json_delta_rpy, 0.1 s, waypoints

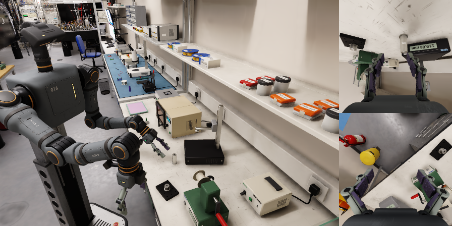R 642 -216 240, 0 0 -100, 0 100 0, 106. L 533 225 95, 73 4 -68, -7 100 -1, 60. Camera 977 -608 837, -39 79 -47, 90 43 -2

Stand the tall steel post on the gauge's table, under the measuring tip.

{"right": {"position": {"x": 0.4, "y": -0.3, "z": -0.2}, "rotation": {"roll": 0.0, "pitch": -0.1, "yaw": 0.0}}, "left": {"position": {"x": -10.6, "y": 21.0, "z": 0.0}, "rotation": {"roll": 0.5, "pitch": 0.5, "yaw": 7.1}}}
